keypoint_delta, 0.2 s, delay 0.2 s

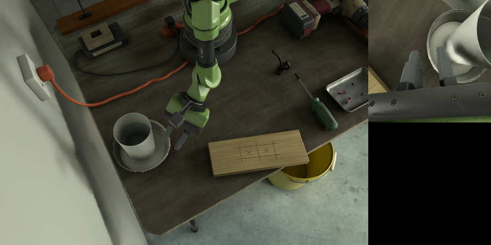R -79 674 324, -49 70 -52, -87 -34 36, 24. Camera 1498, -7 87 48, 100 8 0

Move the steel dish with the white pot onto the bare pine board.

R495507496501499500501499500
